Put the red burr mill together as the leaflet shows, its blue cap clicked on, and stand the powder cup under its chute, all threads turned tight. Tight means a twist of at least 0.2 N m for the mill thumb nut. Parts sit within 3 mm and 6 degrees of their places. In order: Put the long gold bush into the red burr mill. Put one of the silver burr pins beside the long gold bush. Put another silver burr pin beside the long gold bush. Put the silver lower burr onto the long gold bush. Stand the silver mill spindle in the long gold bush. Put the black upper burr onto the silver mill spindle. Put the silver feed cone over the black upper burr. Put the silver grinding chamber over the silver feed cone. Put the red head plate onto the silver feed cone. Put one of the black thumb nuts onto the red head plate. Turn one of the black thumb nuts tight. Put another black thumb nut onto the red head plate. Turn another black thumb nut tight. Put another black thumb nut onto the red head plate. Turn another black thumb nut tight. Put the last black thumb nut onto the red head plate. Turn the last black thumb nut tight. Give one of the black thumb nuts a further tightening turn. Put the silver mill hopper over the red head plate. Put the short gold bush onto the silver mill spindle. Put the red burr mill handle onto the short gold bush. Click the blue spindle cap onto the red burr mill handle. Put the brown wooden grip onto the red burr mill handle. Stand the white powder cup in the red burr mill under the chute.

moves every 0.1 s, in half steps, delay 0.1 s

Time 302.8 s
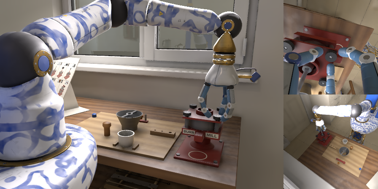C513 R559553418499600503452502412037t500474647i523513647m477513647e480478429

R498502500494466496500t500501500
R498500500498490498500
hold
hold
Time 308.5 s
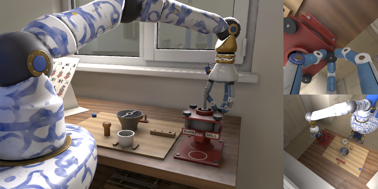C513 R568553439501600500596499472018t500483646i516507645m487510646e489477424

R500500502500532500500t500520489i474490484m521483484
R502500502500532500500e498510506
R502498500500530500500
R502498500500524500500i473492485m520480484
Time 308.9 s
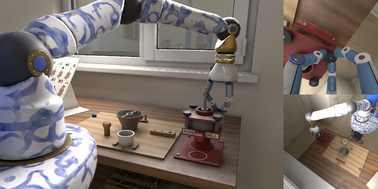C513 R568553439500600500589500454018t500483646i516506645m487512646e489478425

R500498500500516500500
R500498500500512498500i474495485m519478484
R500498500500512498500
R500498498500510500500i474495485m518476484
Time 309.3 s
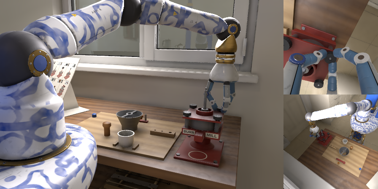C513 R568553439501600500582499443018t500483646i515506645m487512646e488478425

R500500498500512500500
R500500500500520500500
R498500500500528500500i478490486m519477483
R500500500500532500500
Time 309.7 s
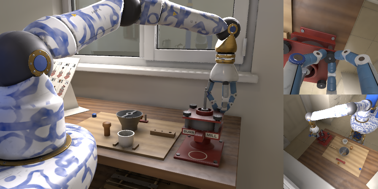C513 R568553439501600500575499434018t500482646i513510645m486511646e489479425

R500500500500532500500
R500500500500524500500
R500500500500516500500t500521488i476490485m522480482
R500500500500512500500
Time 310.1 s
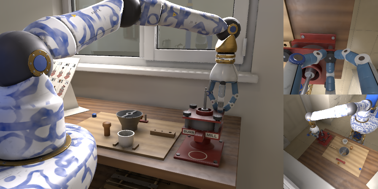C513 R568553439500600500561500421018t500483646i514509645m485508646e489479425

R500498500500512500500e496510506
R500498500500512498500
R500498500500512498500
R500498500500512500500t500522488i477487485m524483482
